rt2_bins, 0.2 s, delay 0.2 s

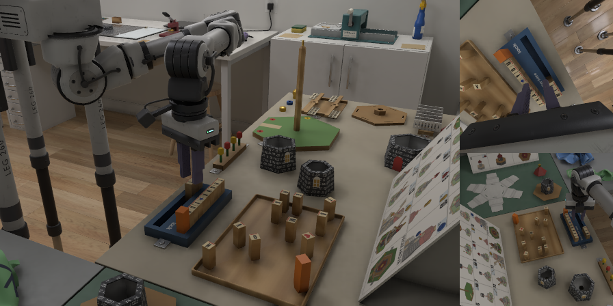R 578 -73 90, 0 0 -100, -95 31 0, 26. Camera 987 -705 495, -41 80 -43, 89 46 0

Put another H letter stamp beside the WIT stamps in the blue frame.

0 150 103 128 128 129 54 195
